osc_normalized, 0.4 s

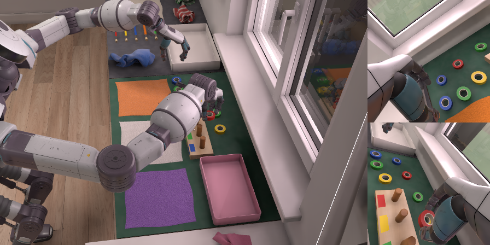R 901 98 122, 0 0 -100, 62 78 0, 39, tips 21 27 153, 30 86 155, 6 86 154. L 767 461 147, -1 0 -100, -99 -12 1, 62, tips 21 -17 153, 30 -99 155, 5 -99 155. Base. Camera 675 -1175 1287, 7 72 -69, 100 -6 4

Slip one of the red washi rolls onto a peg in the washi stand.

[-0.160, 0.321, 0.006, 0.004, -0.010, -0.410, 0.60, 0.000, 0.000, 0.000, 0.000, 0.000, 0.000, 0.000, 0.000, 0.000, 0.000, 0.000, 0.000, 0.000, 0.000, 0.000, -0.05, 0.000, 0.000, 0.000, 0.000, 0.000, 0.000, 0.000, 0.000, 0.000, 0.000, 0.000, 0.000]
